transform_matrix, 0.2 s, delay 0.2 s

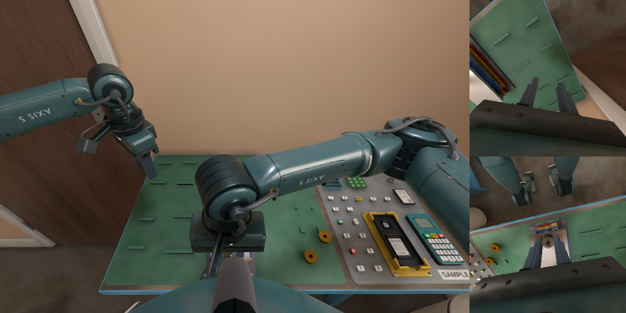R 264 9 105, 0 -1 -100, -1 100 -1, 23. L 452 215 146, 0 0 -100, 68 74 0, 37. Base. Head 0 43. Camera 112 0 504, 73 0 -68, 0 -100 0
right matrix: -1.000 -0.006 0.002 0.264 -0.006 1.000 -0.010 0.009 -0.002 -0.010 -1.000 0.105; gripper: 0.023
left matrix: -0.738 0.675 0.002 0.452 0.675 0.738 0.004 0.215 0.001 0.005 -1.000 0.146; gripper: 0.037
base: 0.000 0.000 0.000
head: -0.001 0.751

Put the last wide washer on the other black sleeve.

right matrix: -1.000 -0.006 0.002 0.264 -0.006 1.000 -0.009 0.009 -0.002 -0.009 -1.000 0.105; gripper: 0.038
left matrix: -0.738 0.675 0.002 0.452 0.675 0.738 0.004 0.215 0.001 0.004 -1.000 0.146
